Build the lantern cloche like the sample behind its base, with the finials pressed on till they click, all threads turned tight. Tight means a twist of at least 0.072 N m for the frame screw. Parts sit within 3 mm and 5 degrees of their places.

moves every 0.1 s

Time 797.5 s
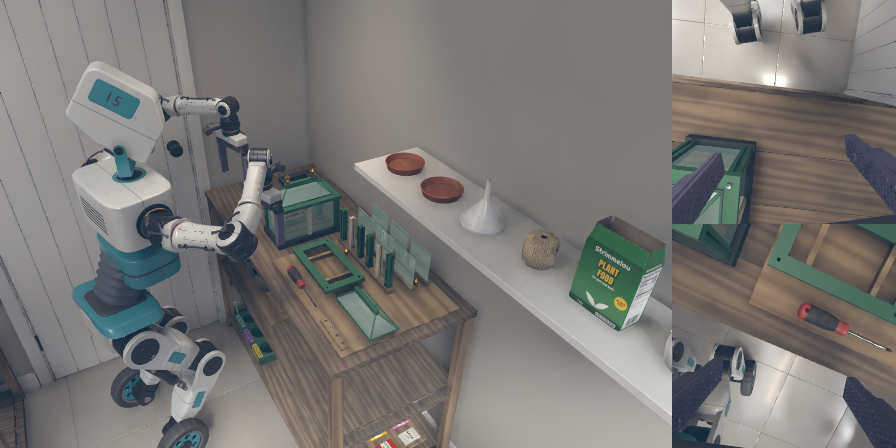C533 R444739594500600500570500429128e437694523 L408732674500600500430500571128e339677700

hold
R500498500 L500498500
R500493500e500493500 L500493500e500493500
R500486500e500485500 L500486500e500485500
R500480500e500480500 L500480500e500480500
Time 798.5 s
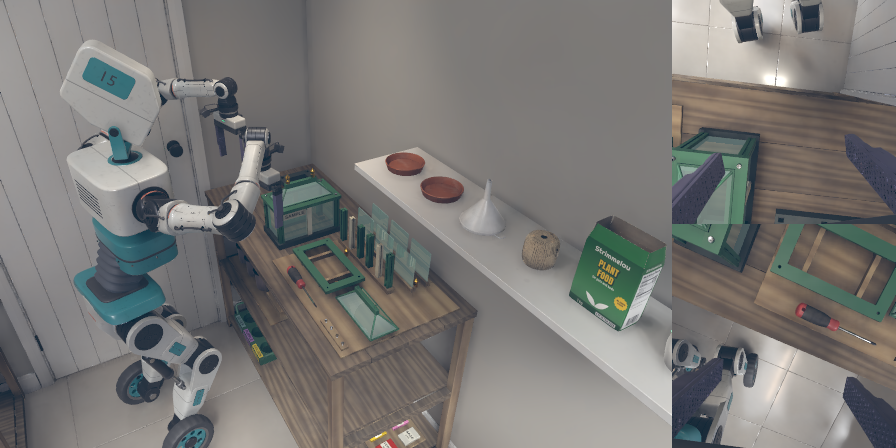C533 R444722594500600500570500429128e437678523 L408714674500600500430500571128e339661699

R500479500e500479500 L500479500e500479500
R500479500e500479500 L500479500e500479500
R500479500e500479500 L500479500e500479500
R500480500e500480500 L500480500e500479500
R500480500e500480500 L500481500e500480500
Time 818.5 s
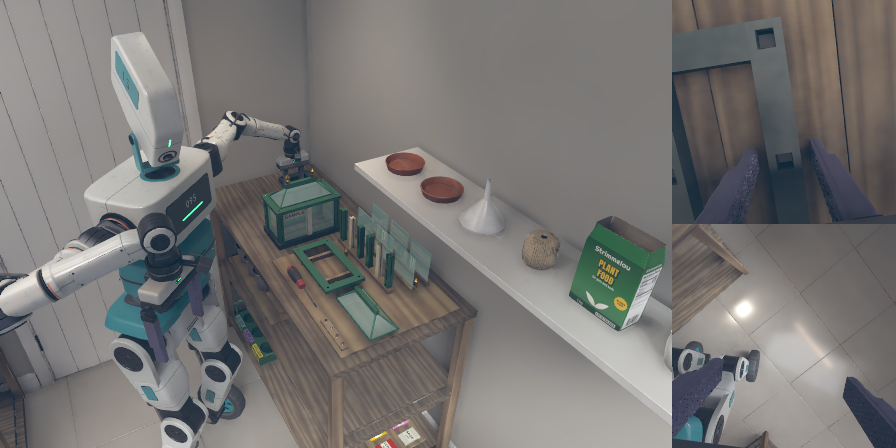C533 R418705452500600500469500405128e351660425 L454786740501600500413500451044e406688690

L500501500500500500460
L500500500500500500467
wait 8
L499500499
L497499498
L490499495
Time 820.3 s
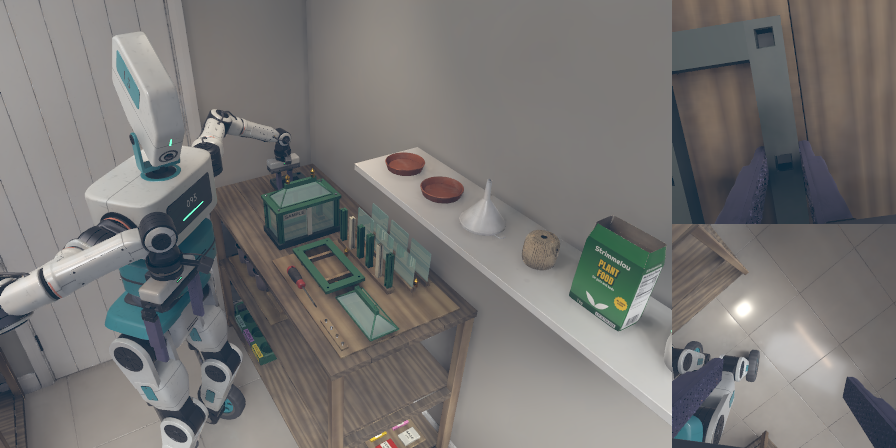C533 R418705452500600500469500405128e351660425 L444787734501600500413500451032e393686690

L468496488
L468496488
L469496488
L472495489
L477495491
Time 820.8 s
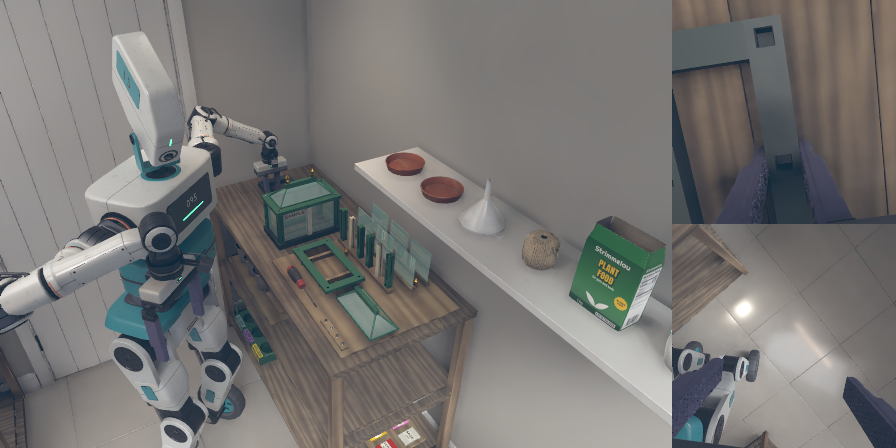C533 R418705452500600500469500405128e351660425 L431787728501600500413500452032e380682688

L482495494
hold
hold
L494495499
hold
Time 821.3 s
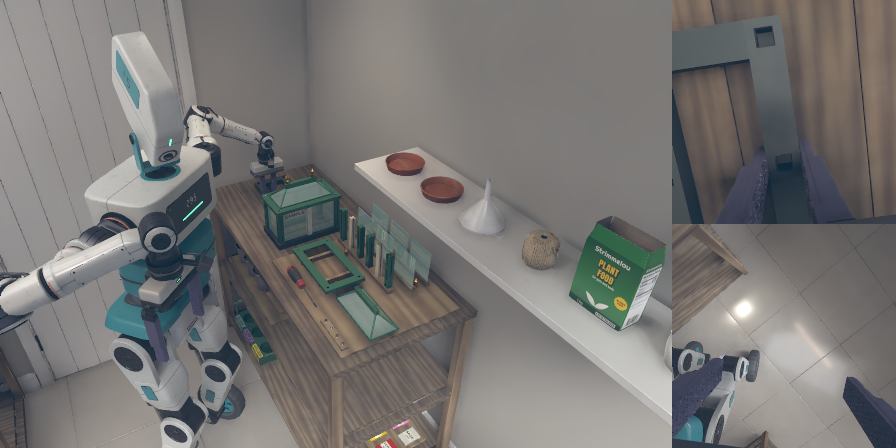C533 R418705452500600500469500405128e351660425 L429787727500600500413500451032e377681687

L496496500500499500516
L499496500
L501497501e499504500
Le500502500
L501500500
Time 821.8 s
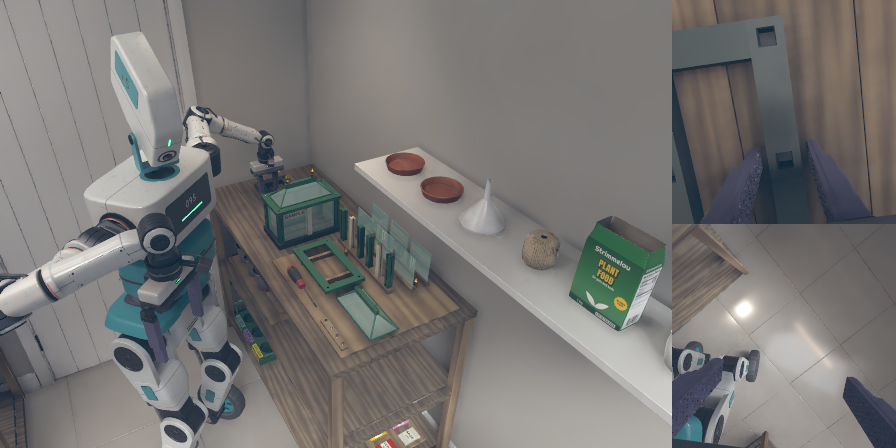C533 R418705452500600500469500405128e351660425 L429787727500600500413500451048e377682687

hold
hold
hold
hold
L500495500
L500490500
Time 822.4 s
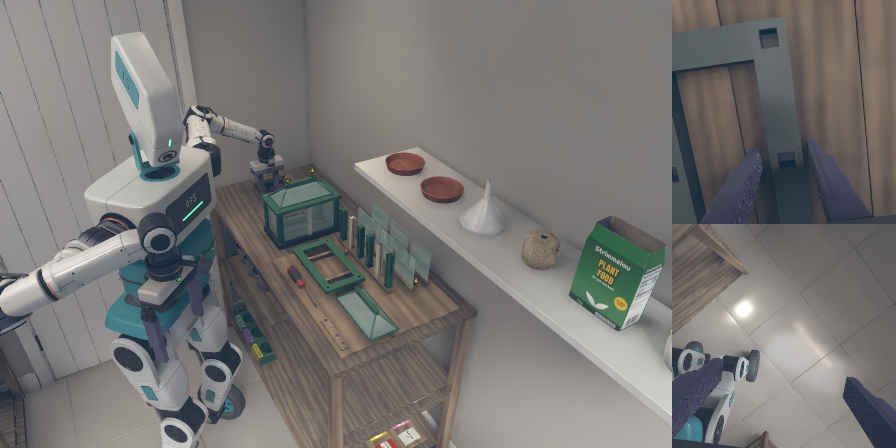C533 R418705452500600500469500405128e351660425 L429785727500600500413500451048e377682687

L499484500
L500480501500498499508
L498483507499489497500
L497490513498479495500e491504497
L496496516498474494500e492509498
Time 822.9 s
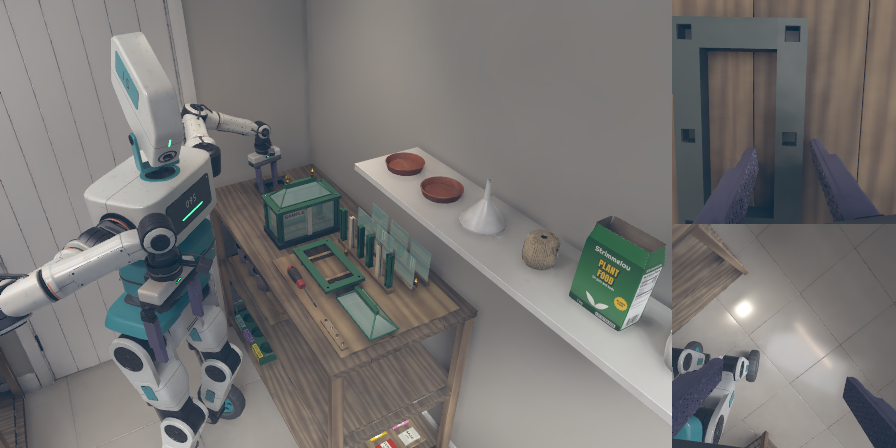C533 R418705452500600500469500405128e351660425 L428778731506600499426504433056e374679686

L497500517498473494500
L497500518498472494500
L496500518498472493500
L496500518499473493500
L496499518499473493500
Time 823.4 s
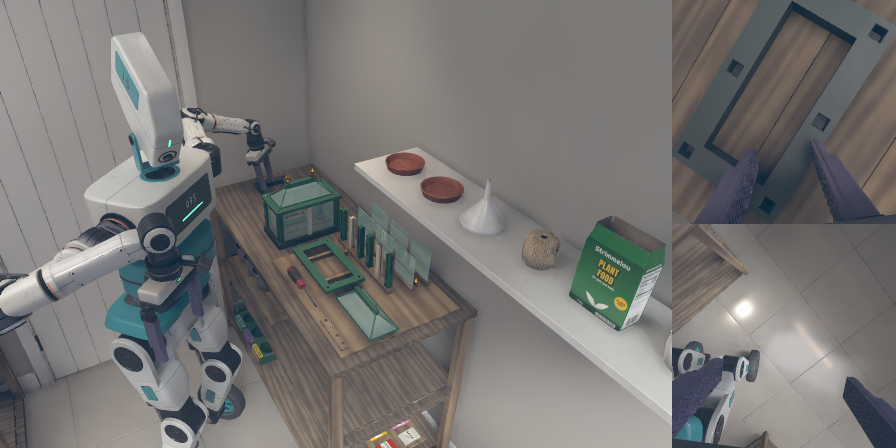C533 R418705452500600500469500405128e351660425 L426777741519598502470507405056e371683685

L496499518498472494500
L496500519498472494500e496507498
L496500519499473493500
L495499519499473493500
L495499519498473494500
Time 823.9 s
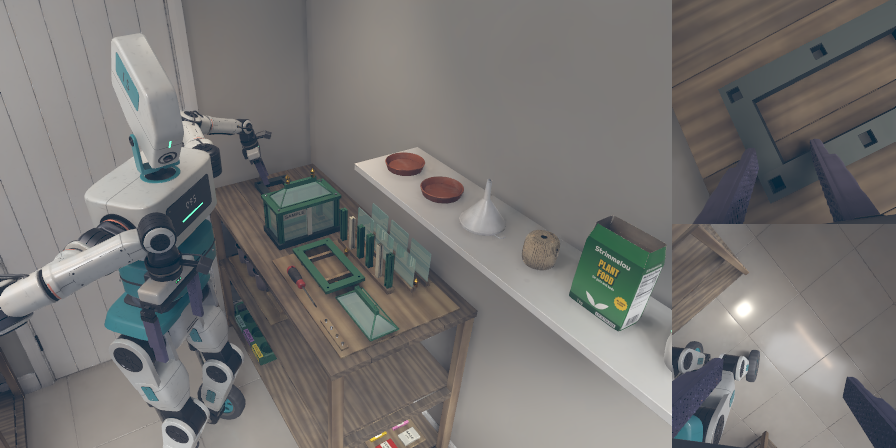C533 R418705452500600500469500405128e351660425 L423777751528596511523504403056e369685684

L496499517498475494500
L498499513499481495500
L498500509500488497500
L499500505500494499500
hold
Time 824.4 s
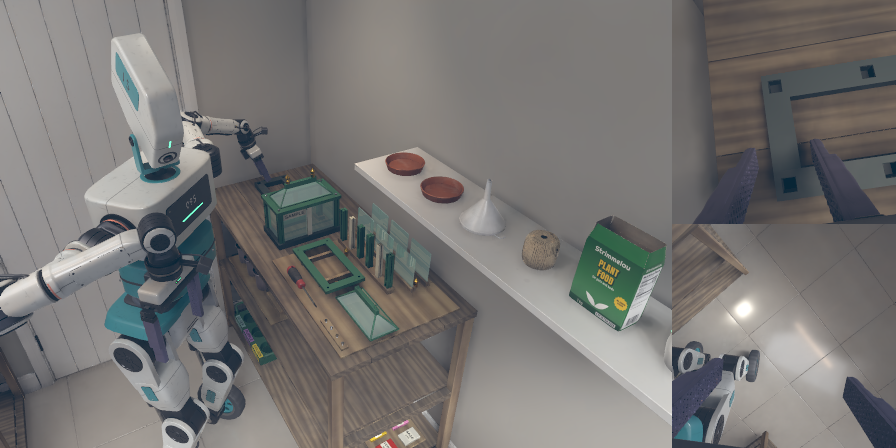C533 R418705452500600500469500405128e351660425 L422777756530594516548500412056e369686684

hold
hold
L501505500
L503510502500500500500
L505515503
L506518503
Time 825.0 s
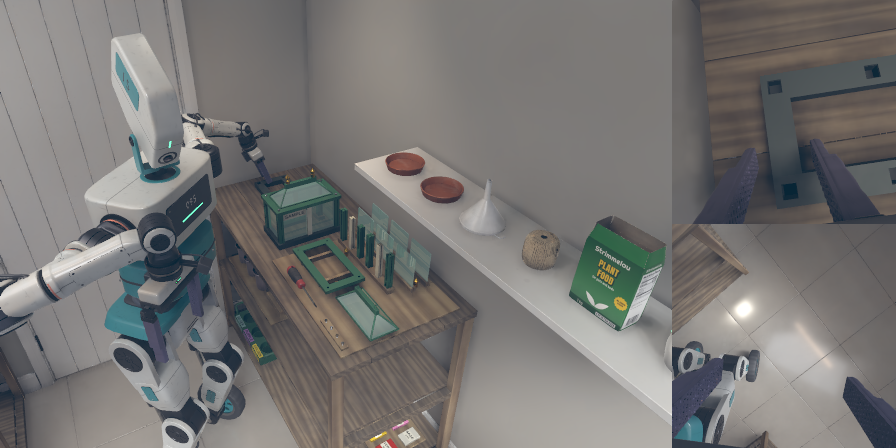C533 R418705452500600500469500405128e351660425 L423781757530594516548500412056e371689685

L505516503
L503511502500500500460
L501506501500500500460
L501502501500500500460
hold
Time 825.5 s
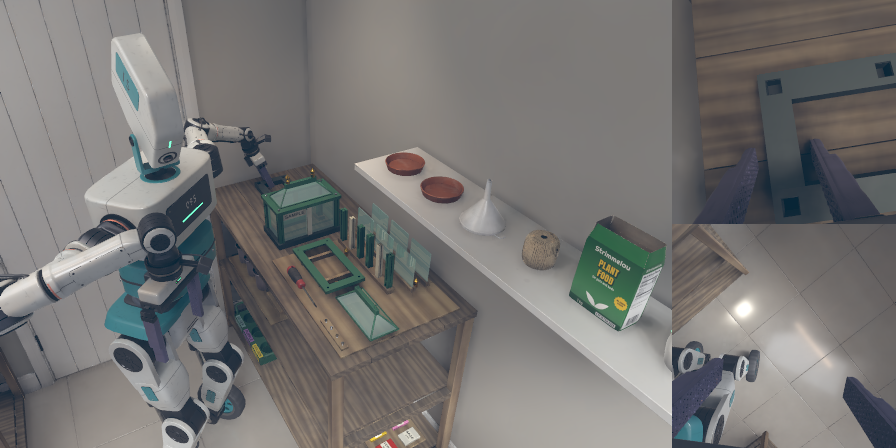C533 R418705452500600500469500405128e351660425 L425786758530594516548500412056e374693686

hold
L500500500500500500465
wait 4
L500500499
L501500498
L504499494
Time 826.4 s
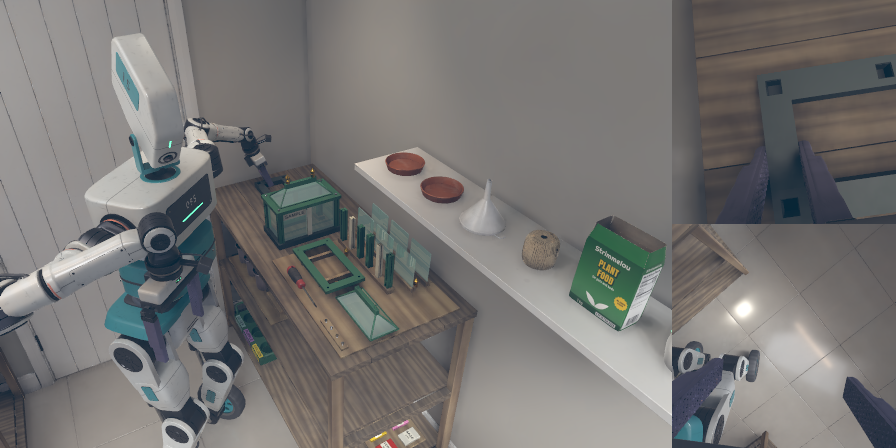C533 R418705452500600500469500405128e351660425 L425786758530594516548500412032e374692686

L507499489
L510499483
L514499479e494492498
R500501498 L516499479e497494499
L515498483e498495499
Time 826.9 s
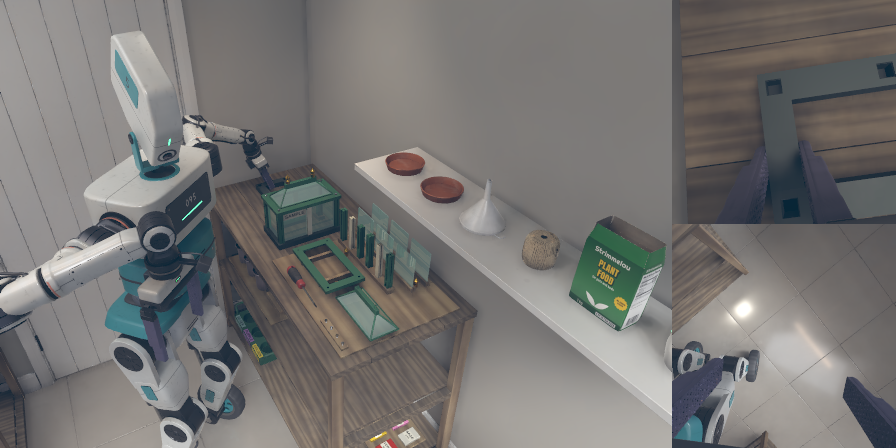C533 R418705452500600500469500405128e351660425 L427787753529594517550500413032e371689685

Le499497500
hold
hold
R501500499
L504498497500501499516
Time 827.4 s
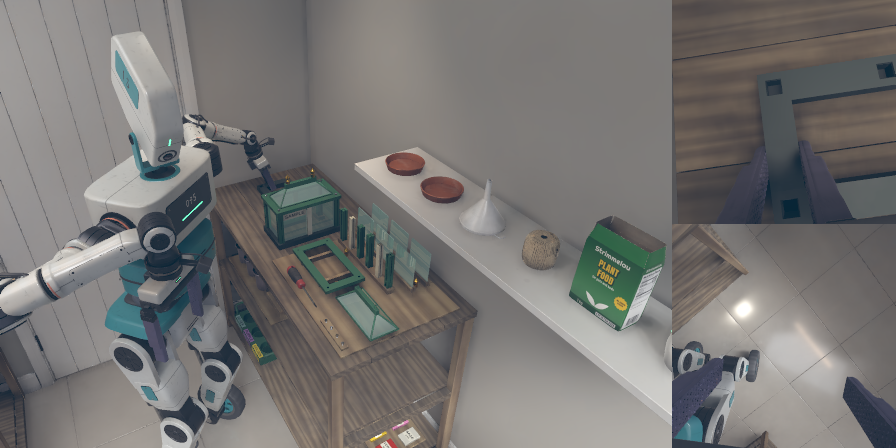C533 R418705452500600500469500405128e351660425 L429787752529594517549500413032e371689685

L502498499
L500499500
L499500501
hold
hold
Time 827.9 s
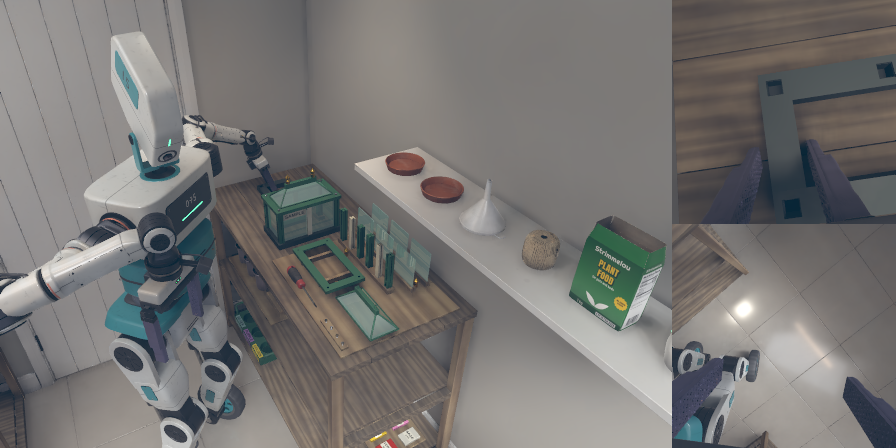C533 R418705452500600500469500405128e351660425 L429787752530594516548500412048e371689685

hold
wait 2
L498495499
L497490498
L495484497
L496479496500500501494
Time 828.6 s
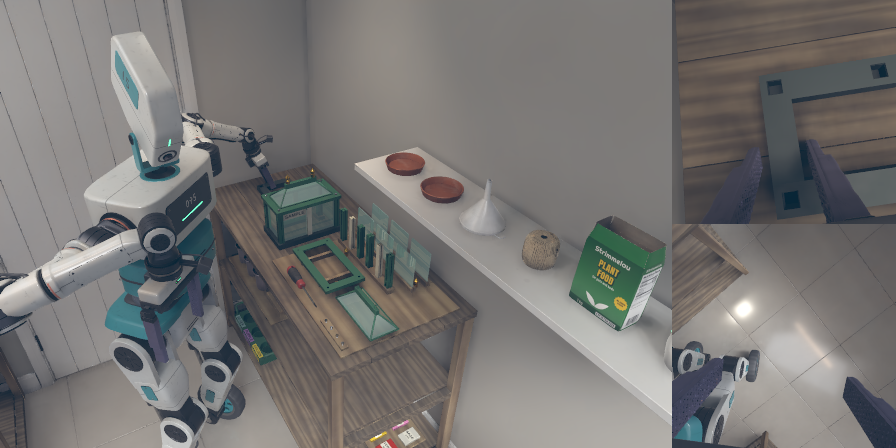C533 R418705452500600500469500405128e351660425 L427782751530594516548500412048e369686684

L509474491499500503500
L525472486497501505500
L539472482495501508500e530476509
L547473480495500509500e539480510
L550473479495500509500e544484509
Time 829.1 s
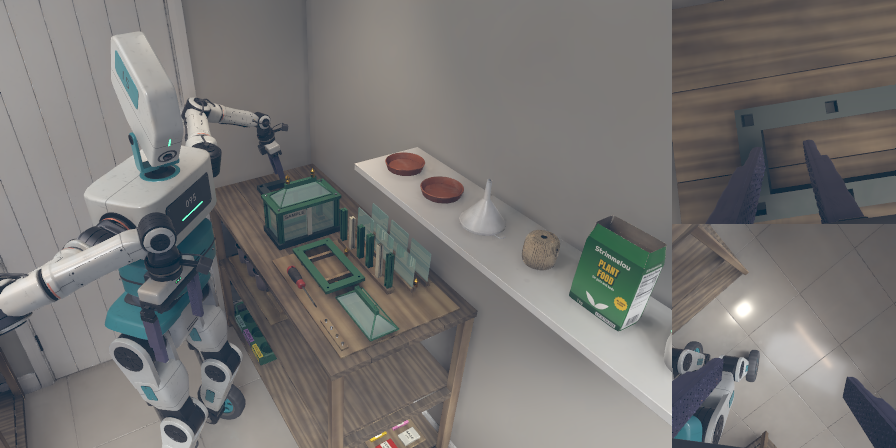C533 R418705452500600500469500405128e351660425 L442767743520597511548500412042e380673687

L549473478495500509500e545490507
L547473475495500509500e543497505
L545474471496500508500e539501503
L543474466496500507500
L541475461497500506500
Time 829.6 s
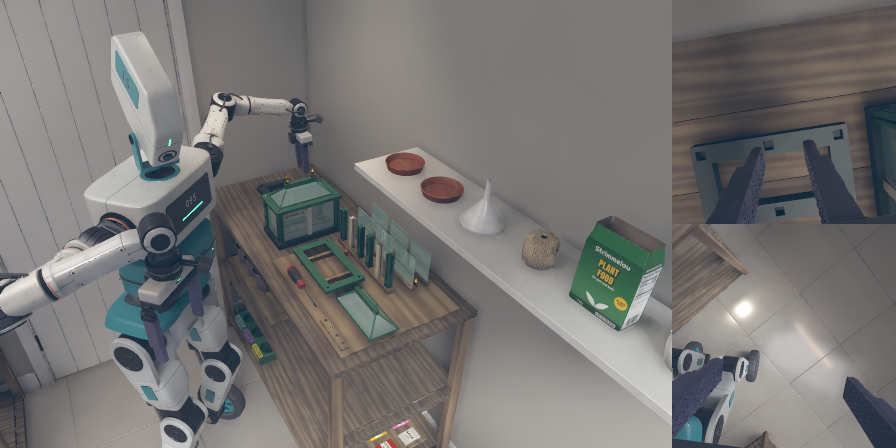C533 R418705452500600500469500405128e351660425 L468752729504600502548500412042e402671689

L537477457498500504500
L533479453498500503500
L529480449498500502500
L527482446
L524483445
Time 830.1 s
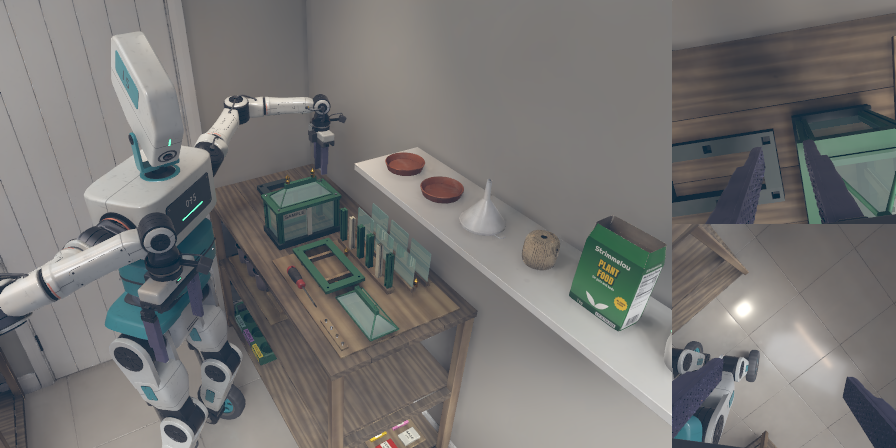C533 R418705452500600500469500405128e351660425 L486741702498600499548500412042e413673689

L523485445499501501500
L523490444
L523496442499500500500
L521503442500500499500
L520509443
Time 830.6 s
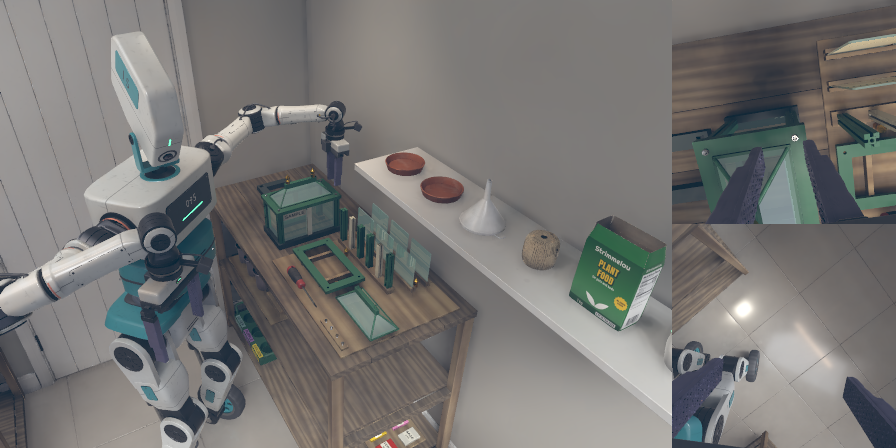C533 R418705452500600500469500405128e351660425 L498737671498600499547500412042e427681685

L519516445500500499500
L516520449500500498500
L511518461
L507514475500500499500e512506493
L504508488e505500497
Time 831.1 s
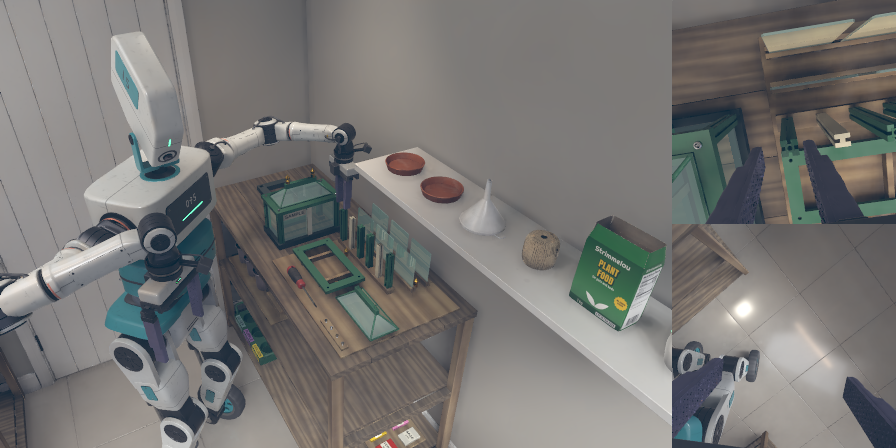C533 R418705452500600500469500405128e351660425 L506746647500600500547500412042e439689679

hold
hold
hold
hold
L500503501
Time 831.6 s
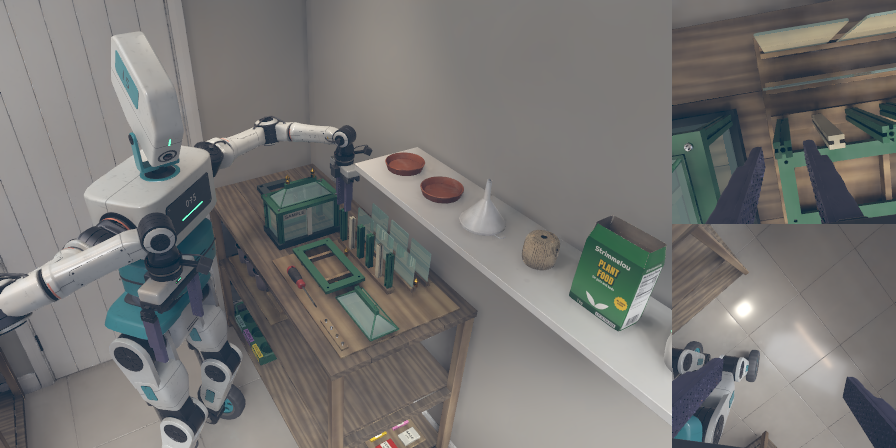C533 R418705452500600500469500405128e351660425 L507746647500600500547500412042e440689679

L500508501
L501514501
L501517501
L501518500
L500518500
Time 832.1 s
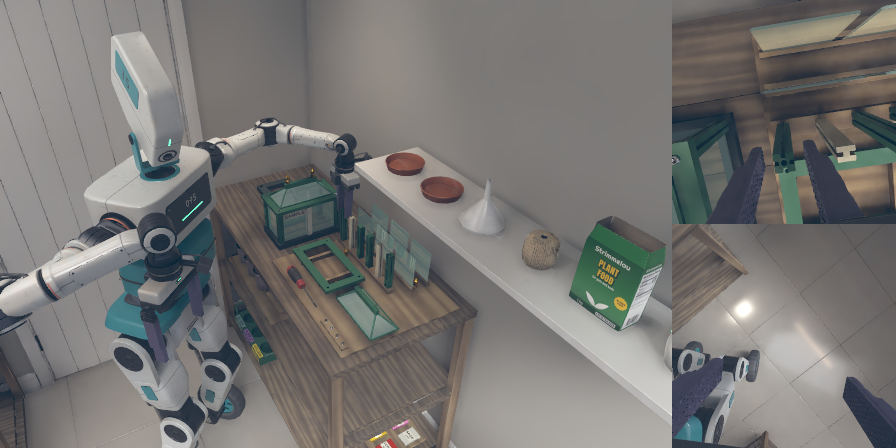C533 R418705452500600500469500405128e351660425 L507754647500600500547500412042e439690679

L500513500
L500509500500500500460
L500505500500500500460
L500502500500500500460
L500500500500500499460
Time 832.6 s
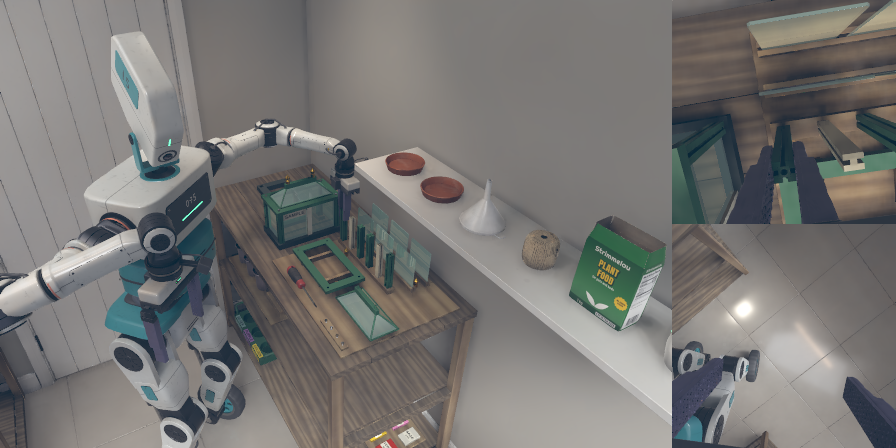C533 R418705452500600500469500405128e351660425 L507758647500600500547500412020e439691679

L500500500
hold
hold
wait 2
L500496500
L500490500
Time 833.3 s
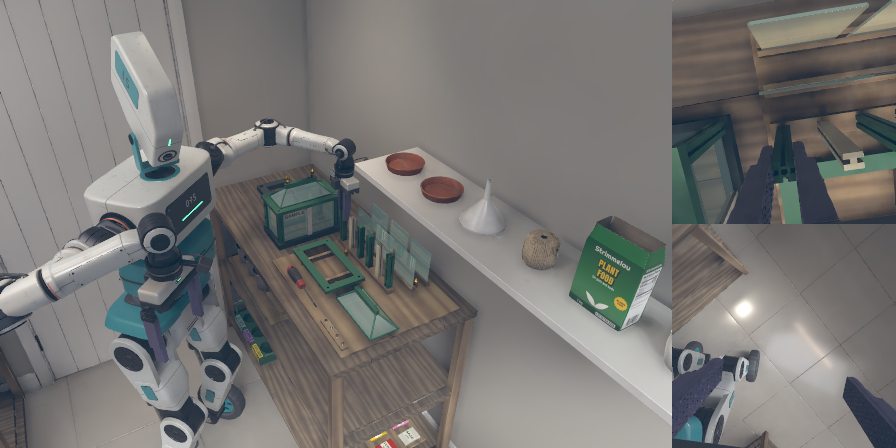C533 R418705452500600500469500405128e351660425 L507758647500600500547500412020e439690680

L500477501
L502466505501499500500
L506458517502498498500
L510455530503496496500
L510456540504495495500
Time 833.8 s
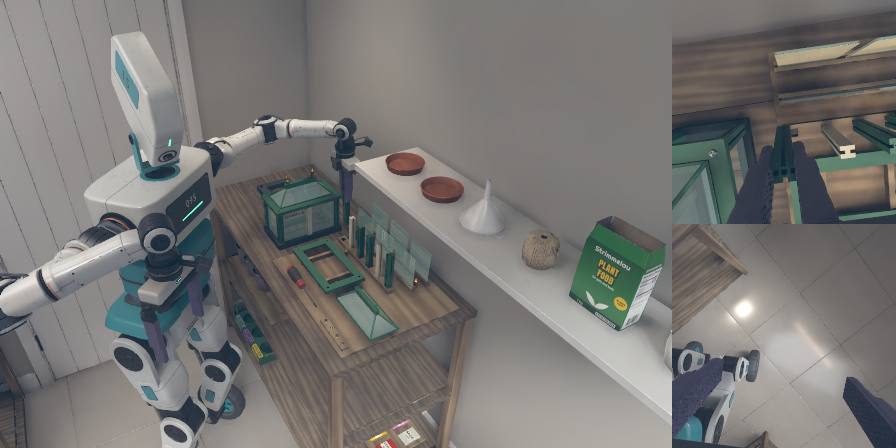C533 R418705452500600500469500405128e351660425 L509739654504600503550500414020e439687680

L507460546504495494500
L501462548504495493500
L492463548504495493500
L481466545503497493500
L470471542502498494500
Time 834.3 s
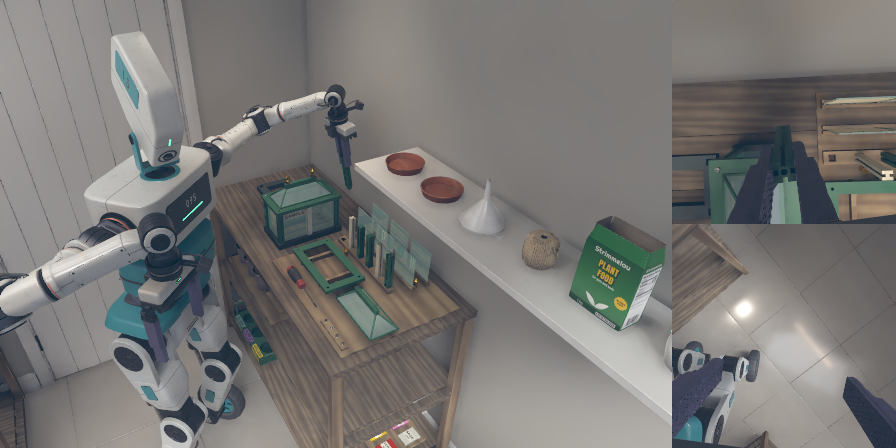C533 R418705452500600500469500405128e351660425 L507718680515598510557499418020e428681685

L461479539501499495500e448483515
L456487537501500497500e444485511
L454498536500501499500e444487506
L453508536499501501500e448491502
L453516535498501502500e453496499
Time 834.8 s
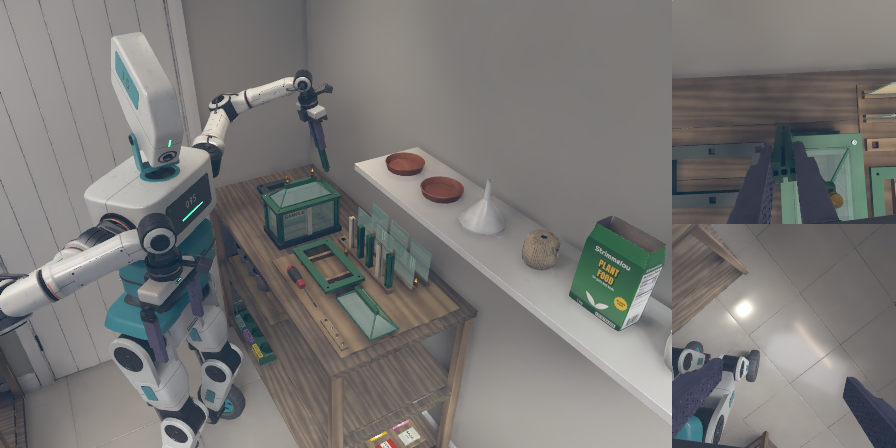C533 R418705452500600500469500405128e351660425 L483714700520597510557497418020e398673690

L454520534498502503500e460499497
L454524533499502505500e465500495
L455527532499502505500e471502495
L456528532498502505500e476503495
L456529532498502505500e479505495
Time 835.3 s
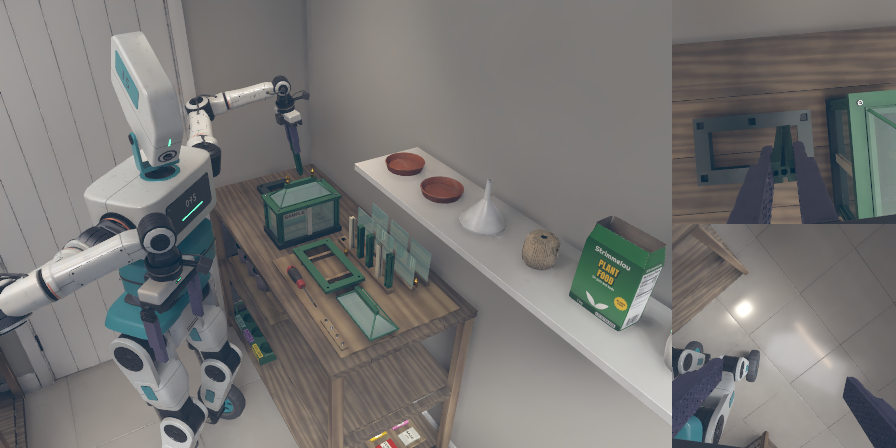C533 R418705452500600500469500405128e351660425 L457728718514599506554497416020e379674687

L456529532499502505500e481507495
L456528532499502504500
L456528532498502505500
L456527532498502505500
L458527531499502505500e497508499
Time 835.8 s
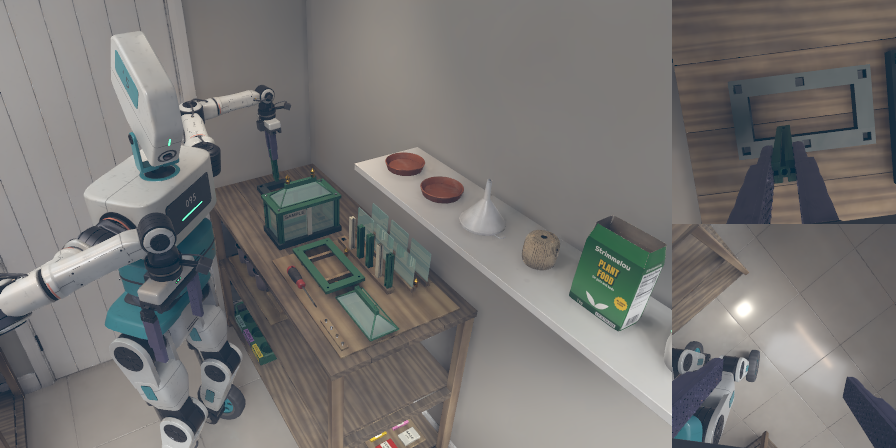C533 R418705452500600500469500405128e351660425 L433744736505600501551498414020e373677685

L460525529500501504500e501510502
L469519522500501503500e502508502
L479512515500501503500
L491506507
L498502502
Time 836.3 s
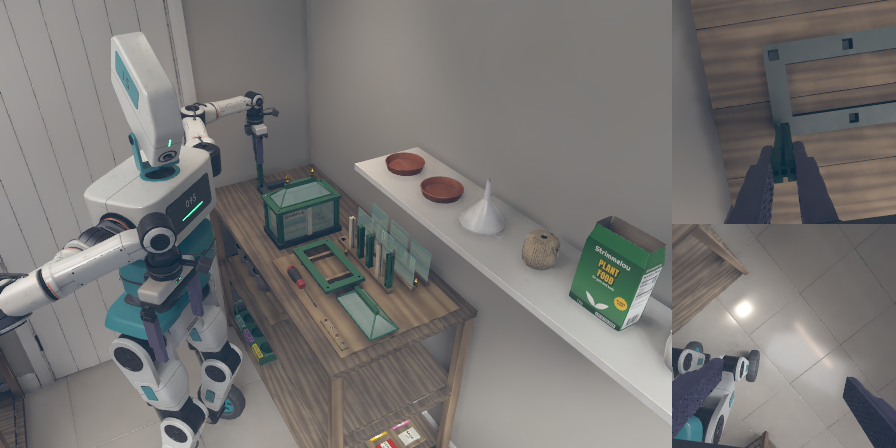C533 R418705452500600500469500405128e351660425 L418753746500600500549500413020e373681686

L500499500500500500500
hold
hold
L501500500
L501502500
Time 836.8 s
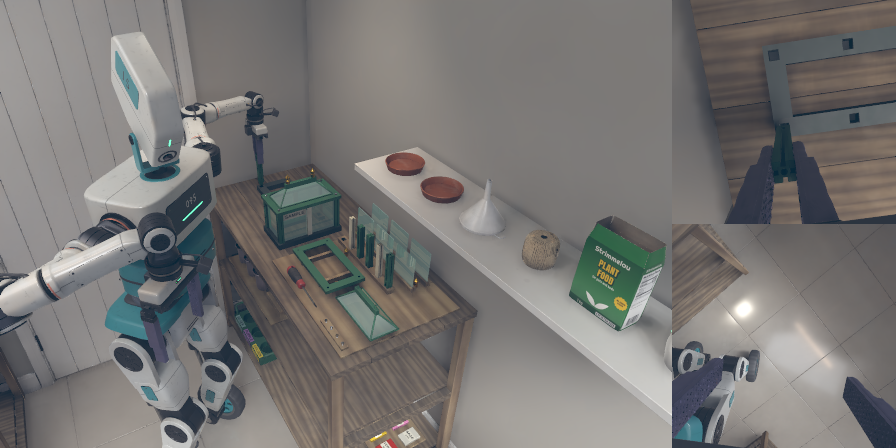C533 R418705452500600500469500405128e351660425 L418753746500600500549500413020e374681686

L500504500
L500505499
L500505499
L500505500
L500505500
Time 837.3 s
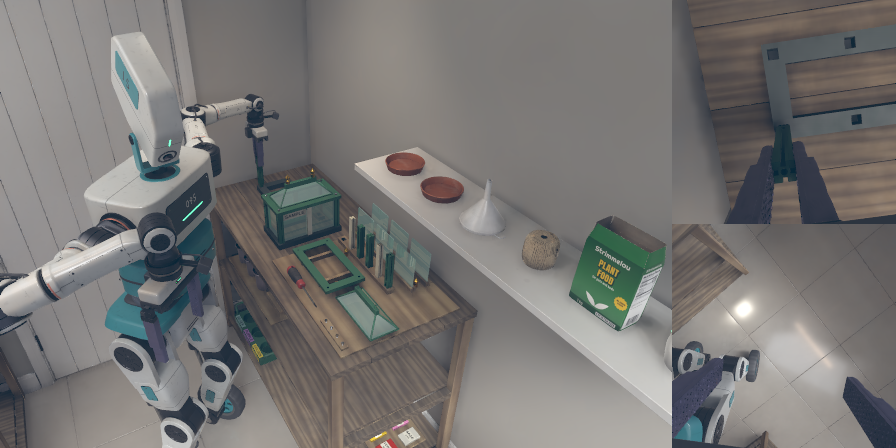C533 R418705452500600500469500405128e351660425 L418756746500600500549500413020e374682686

L500505500
L500505500
L500505500
L500504500
L500502500
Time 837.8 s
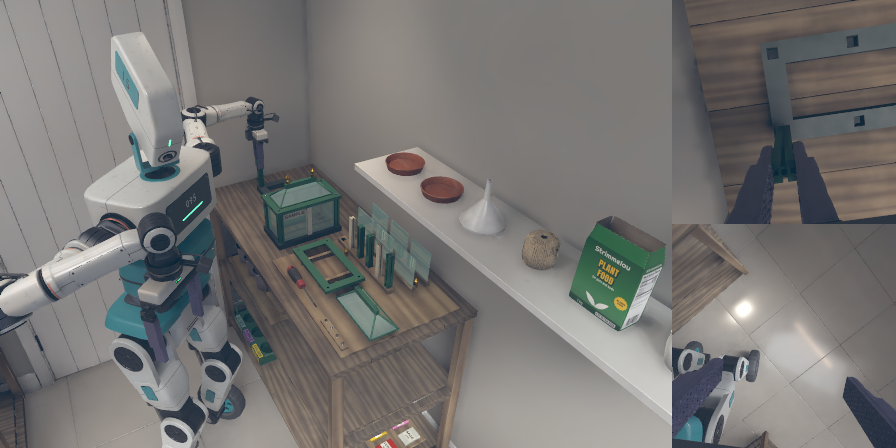C533 R418705452500600500469500405128e351660425 L418759746500600500549500413020e374683686

hold
hold
L500500500499501500516
L500499500
L500499500500500500500
hold
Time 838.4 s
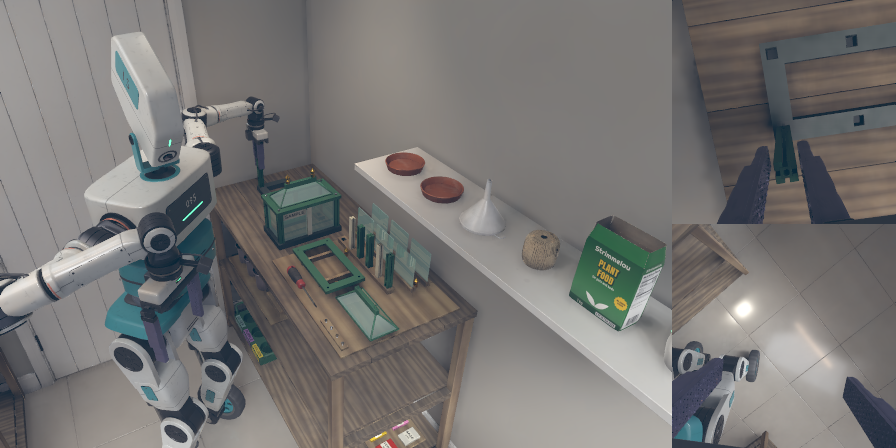C533 R418705452500600500469500405128e351660425 L418759746500600499549499413036e374683686

hold
hold
hold
hold
hold
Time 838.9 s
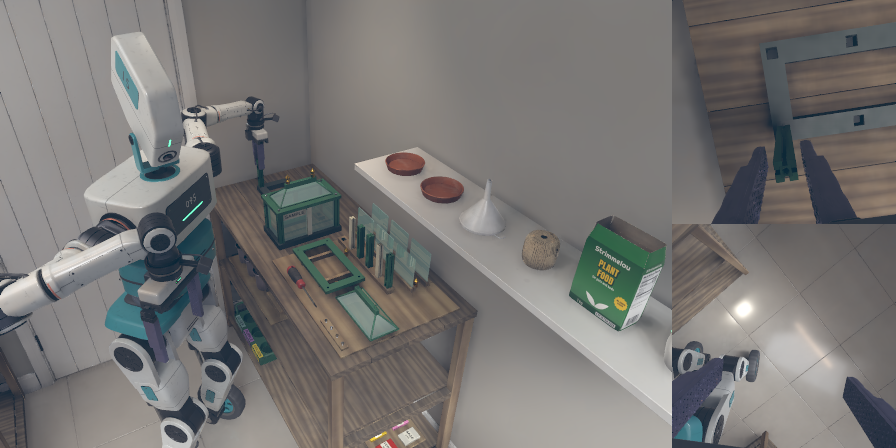C533 R418705452500600500469500405128e351660425 L418759746500600499549499413036e374683686

hold
hold
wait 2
L500499500
L500495500
L500490500
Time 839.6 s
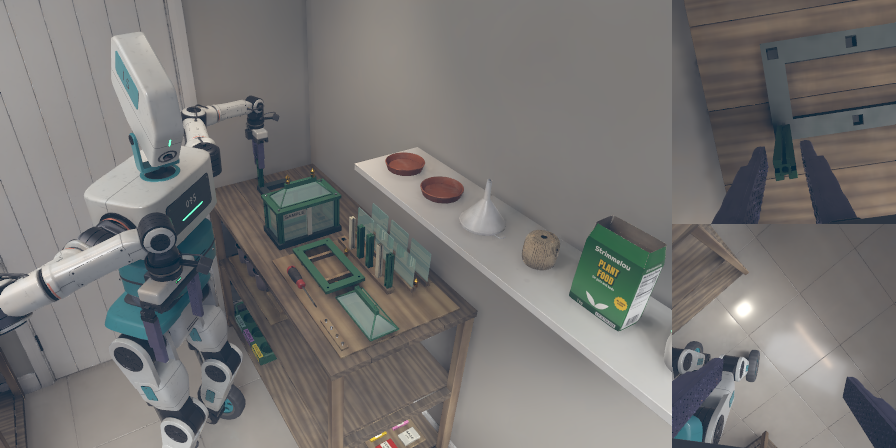C533 R418705452500600500469500405128e351660425 L418757746500600499549500413036e374682686

L500483500
L502477498500500500506
L510476492
L519479484e502493501
L533484473e502496500
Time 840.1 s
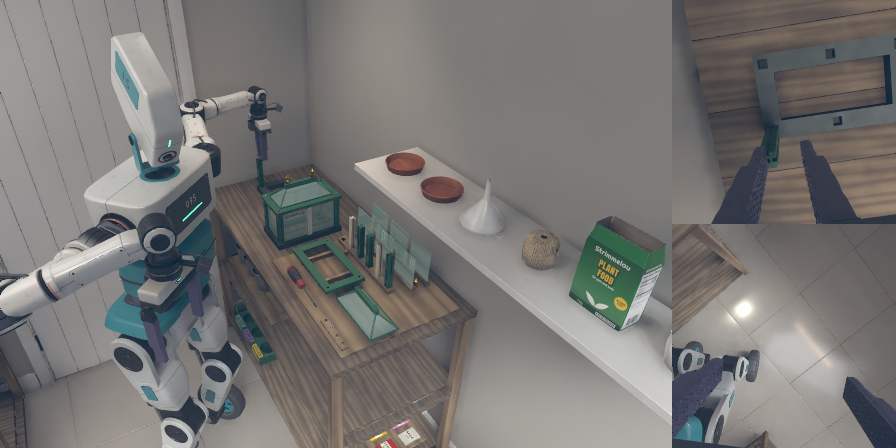C533 R418705452500600500469500405128e351660425 L424746741500600500549500413039e374677686

L544489464e507497502
L549491460e513497504
L549491459
L549491459
L548491459
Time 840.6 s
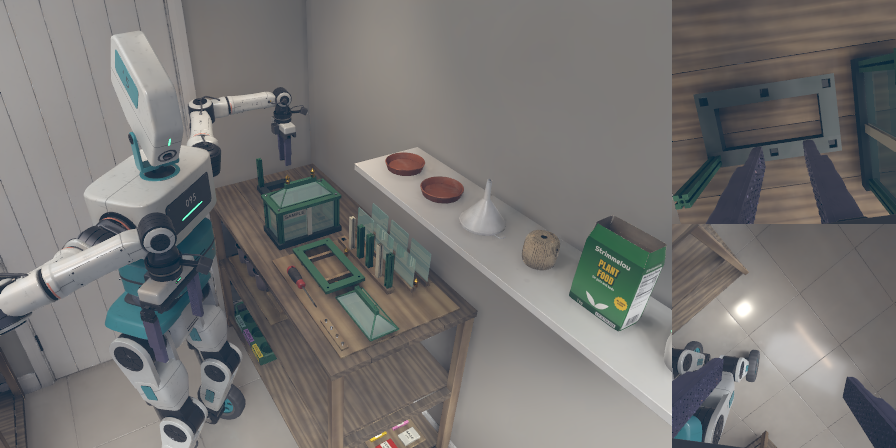C533 R418705452500600500469500405128e351659425 L451740719500600500549500413042e382675688

L549491459e532503506
L549491460e535506505
L549491460e537504503
L547492459e541504501
L546494456e542508499
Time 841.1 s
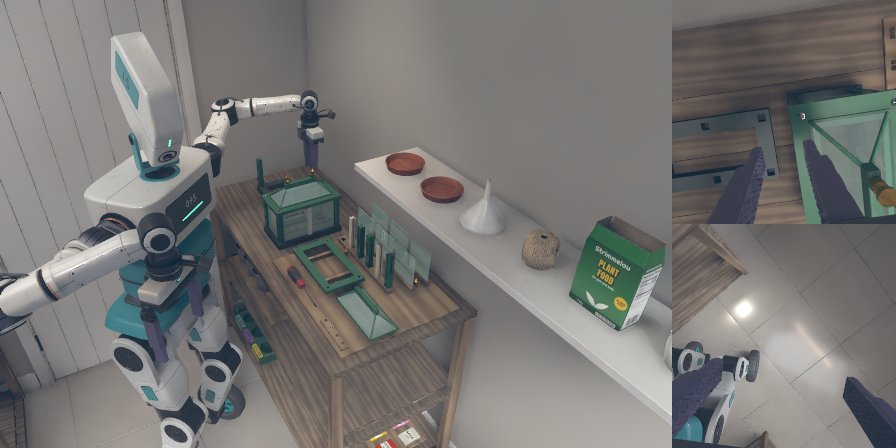C533 R418705452500600500469500405128e351660425 L478736697499600500549500413042e401677690

L544496454
L541499451
L537503449
L534506447
L531508445
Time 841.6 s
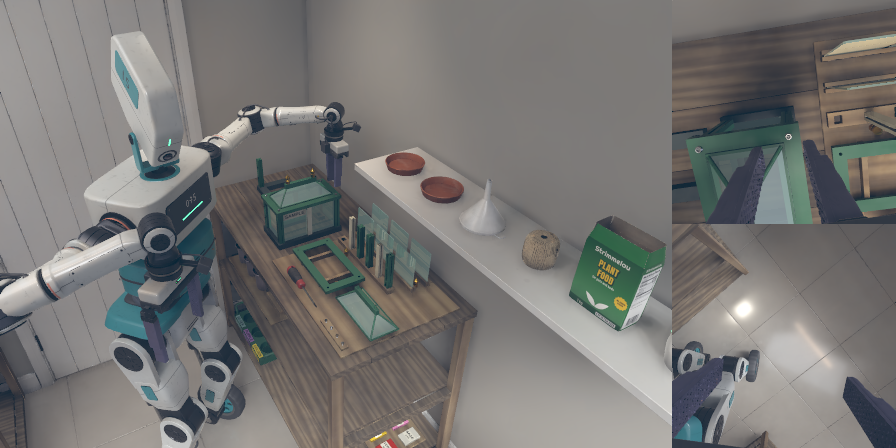C533 R418705452500600500469500405128e351660425 L499737669499600500549500413042e425681686

L527511443500501499500
L524513443
L523514444
L521514447
L516511459
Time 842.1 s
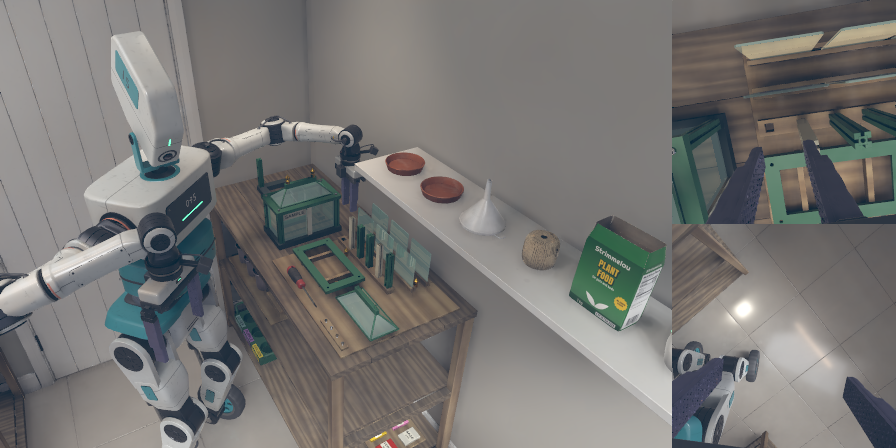C533 R418705452500600500469500405128e351660425 L512744639500600500548500412042e445687676

L510507473
L505503487
L501501496
hold
hold
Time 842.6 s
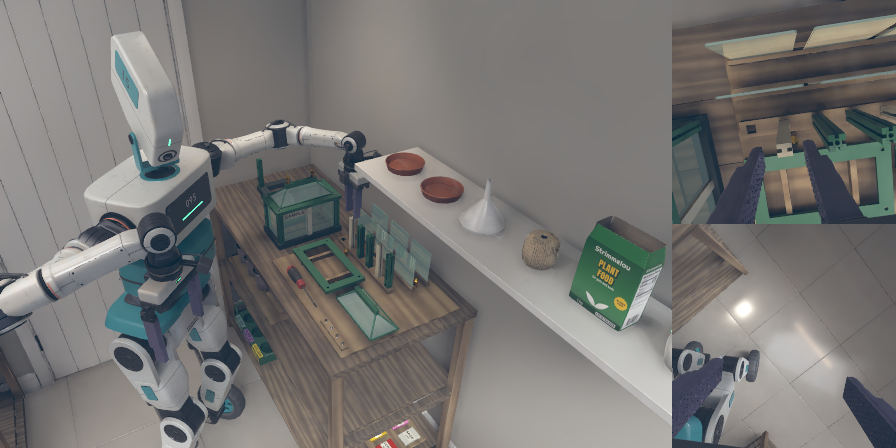C533 R418705452500600500469500405128e351660425 L514745634500600500548500412042e450689672

L500504500
L500508500500501500500
L500514500
L500519500
L500521500
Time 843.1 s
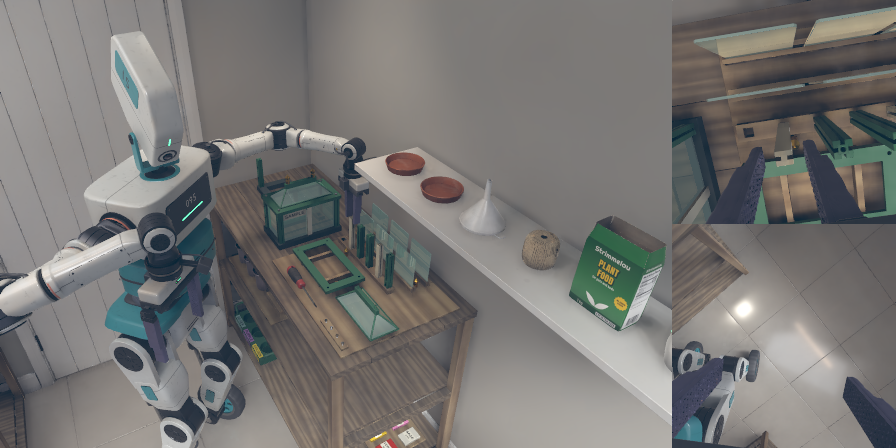C533 R418705452500600500469500405128e351660425 L514752634500600500547500412042e449690672

L500519500
L500514500
L500509500500500500460
L500505500500500500460
L500503500500500500460
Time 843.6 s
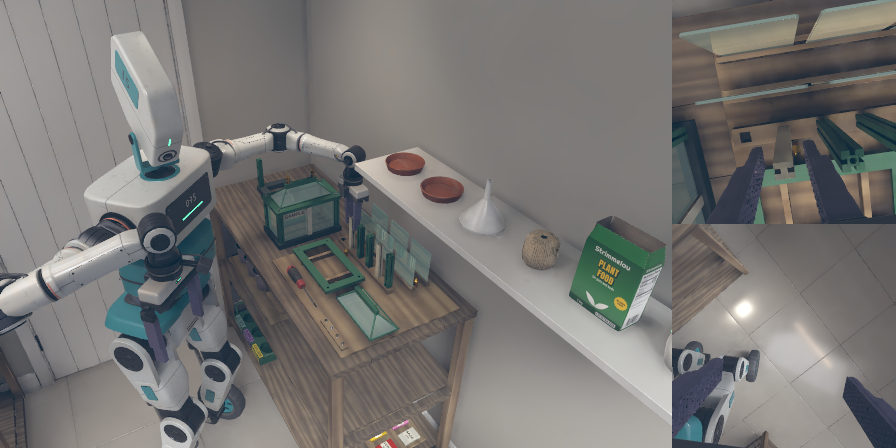C533 R418705452500600500469500405128e351660425 L514758634500600500547500412041e449692672

hold
L500500500500500500468
hold
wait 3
L500495500
L500489500
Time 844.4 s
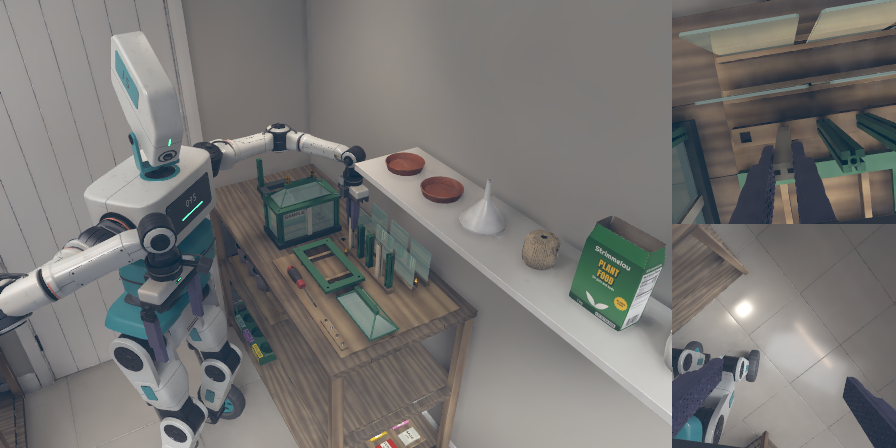C533 R418705452500600500469500405128e351660425 L514757634500600500547500412017e449692672

L500478501499500499500
L500468504498500499500
L497460513492501496500
L495456521486501493500
L493457529482501491500
